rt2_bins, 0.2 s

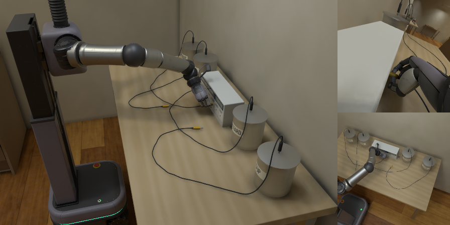R 634 -300 34, 46 -7 -89, -16 -99 0, 0, tips 10 30 89, 15 47 92, 6 38 53, -9 36 47. Base. Camera 186 -1408 795, 19 81 -56, 97 -24 -2

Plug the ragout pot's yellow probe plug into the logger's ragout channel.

0 121 127 128 128 128 137 255 128 128 128 128 128 128 128 128 128 128 128 128 128 128 128
